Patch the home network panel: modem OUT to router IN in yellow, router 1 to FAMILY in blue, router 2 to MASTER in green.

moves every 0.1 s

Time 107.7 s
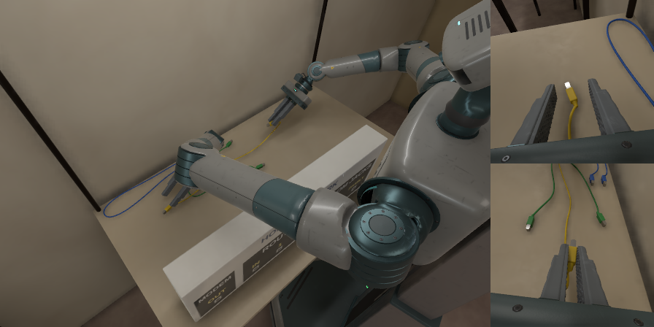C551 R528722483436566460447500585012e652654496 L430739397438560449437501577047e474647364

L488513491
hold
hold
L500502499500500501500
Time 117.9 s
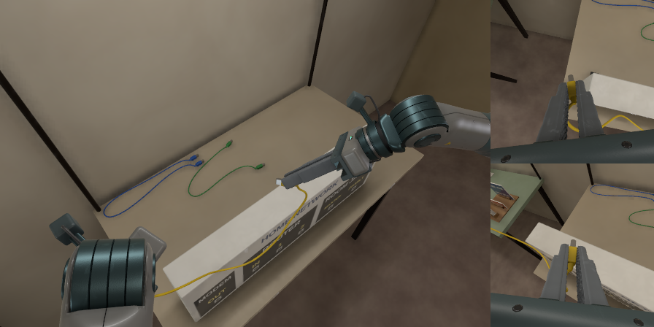C551 R524633342426567502539540583012e651621356 L452636292472592529550489586012e490586192

B464523492
B469520493
B474517494
B479514496
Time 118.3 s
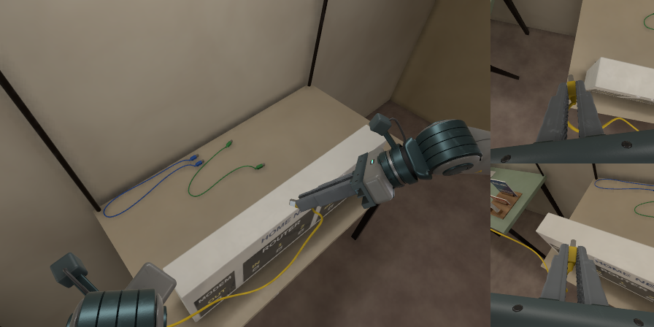C551 R530633330426567504540540582012e657621340 L456636281472592529552489585012e493586180

B485510497
B491506498
hold
hold
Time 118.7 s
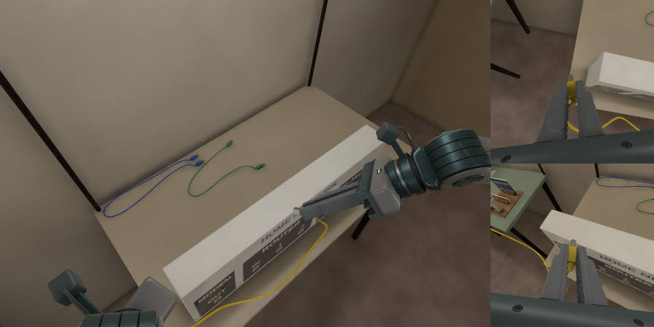C551 R531633327426567504541540582012e659621335 L457636278472592529552489585012e494586175

hold
hold
hold
hold
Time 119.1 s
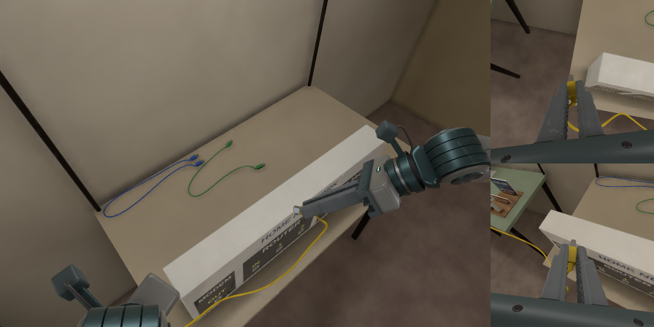C551 R531633327426567504541540582012e659621335 L457636278472592529552489585012e494585175

hold
hold
hold
hold
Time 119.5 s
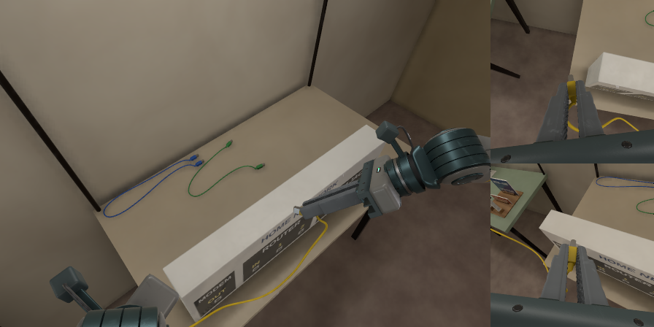C551 R531633327426567504541540582012e659621335 L457636278472592529552489585012e494585175

hold
hold
hold
hold
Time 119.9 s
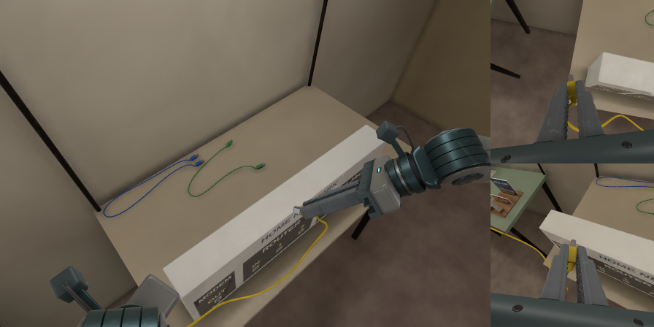C551 R531633327426567504541540582012e659621335 L457636278472592529552489585012e494585175

R501506498499500501500 L504506501502500499500
R501512497497500502500 L508512502503501497500
R500524495493500504500 L515524505507502494500
R500534493490499507500 L522535508510503490500
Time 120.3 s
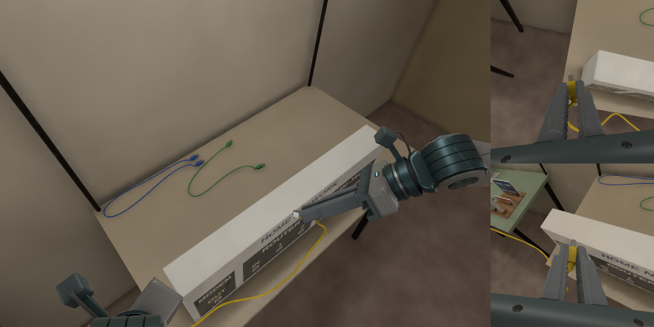C551 R531637326424566501540544581012e660624335 L460640279476591533552484584012e493587174

R499545491487499509500 L528547511513504487500
R498554489484499511500 L534555514515504484500
R499559489482499512500 L537560515517505483500
R499562488482499512500 L539562516518505482500
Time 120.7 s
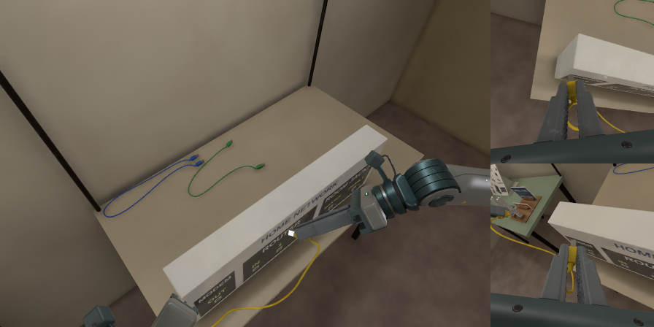C551 R530654323418556490533561572012e666639334 L469657284492588548552463577012e488600168

R499562488482500512500 L539562516519505482500
R499562488482500512500e511542489 L540562516519505481500e494556485
R499563488481500512500e515556481 L539562515519505481500
R500562489481500512500 L539562515519505481500
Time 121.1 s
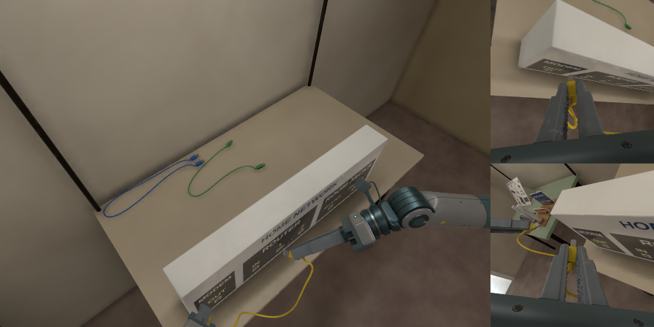C551 R529673320412543479524577558012e672656330 L481676289511576564546439565012e486617162

R500563489481500513500 L538562515519505482500
R500562490482500513500 L538561515519504482500
R500562491482500512500 L537560515519504482500
R499561491482501512500 L535559514519503483500
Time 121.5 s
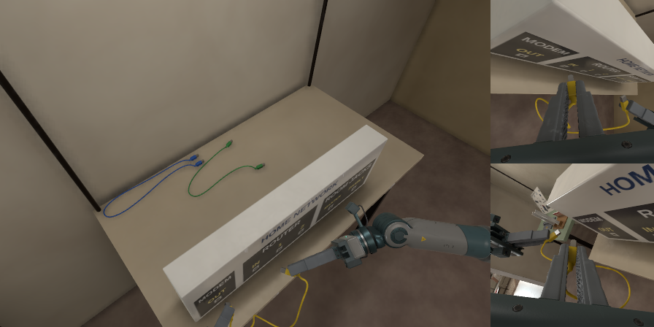C551 R529692316408526472513590541012e675677320 L493695294528559576535420549012e487638160

R498558494483503511500 L530557512519501484500
R497555496484506511500 L523553511518497486500
R495550501486510509500 L514548509518492489500
R494547505488514507500 L505544507517488491500
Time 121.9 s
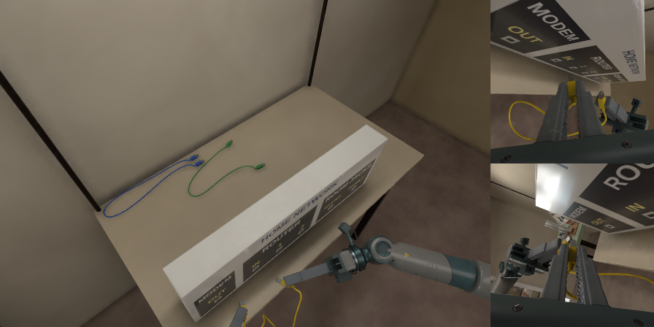C551 R527709316404511474505597525012e672696305 L500711298533538586521408533012e495664159

R492543509490518506500 L497540504516484493500
R491541511491520505500 L492537503516481494500
R491539512491521504500 L489536503515479495500
R491538513491521504500 L488536502515478495500
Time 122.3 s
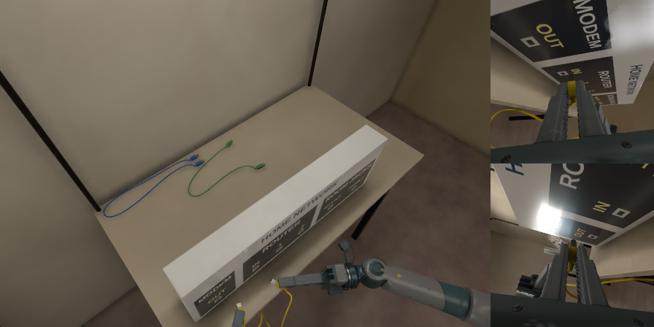C551 R524721319400504493503599514012e669707290 L498722300518521596510402519012e508685156

R491538514491521504500 L487535502515478495500
R491537514491520504500 L486535502515479495500
R490534515492519503500 L485532504513481496500
R489529516493516502500 L485528506511484496500
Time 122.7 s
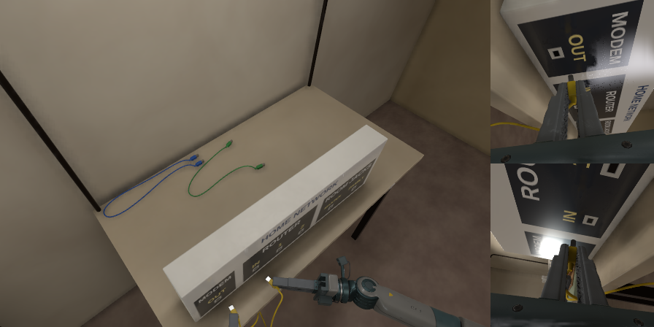C551 R521732324401500513501600504012e662715274 L493732301498506600502400506012e529705159

R488521516495512502500 L486520510508488498500
R488514516496508501500 L487513512505492498500
R489508514 L490506512
R492504511 L492502510
